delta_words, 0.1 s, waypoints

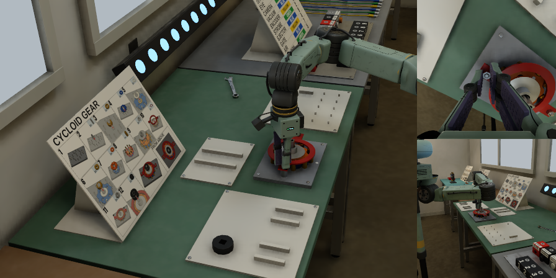R 152 857 1291, 0 100 0, -22 0 97, 11. Base. Camera 912, -3 52 86, 100 6 0

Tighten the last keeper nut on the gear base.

R up 1 away 2 tipaway 1 cw 41 close 3 B500500500
